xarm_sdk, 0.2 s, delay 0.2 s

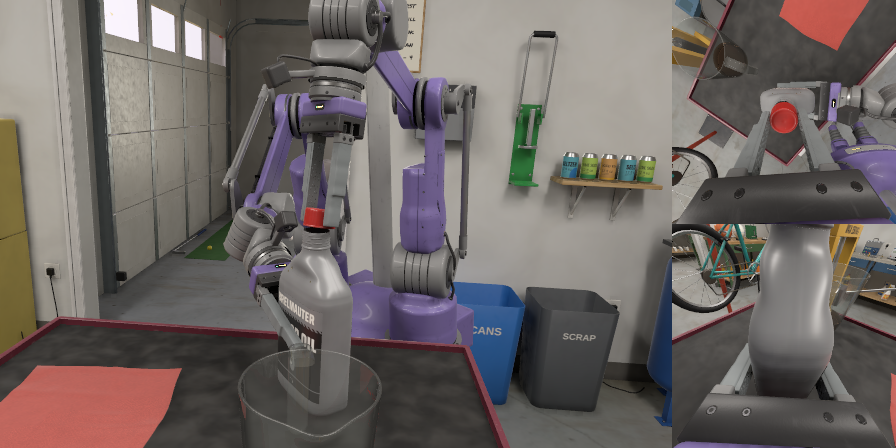R 393 371 86, 15 93 -34, 99 -16 0, 57. L 384 353 241, 18 7 -98, -8 -99 -9, 39. Camera 768 816 371, -65 -73 -23, -75 65 4
right.set_servo_cartesian([392.6, 371.1, 86.0, -179.8, -70.2, 80.6])
right.set_gripper_position(606)
left.set_servo_cartesian([383.9, 352.8, 241.3, -175.0, -9.7, -5.3])
left.set_gripper_position(410)

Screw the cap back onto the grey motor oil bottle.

right.set_servo_cartesian([393.3, 371.2, 85.0, -179.2, -70.1, 80.0])
right.set_gripper_position(501)
left.set_servo_cartesian([391.7, 355.7, 235.7, -176.2, -7.7, -5.1])
left.set_gripper_position(3)
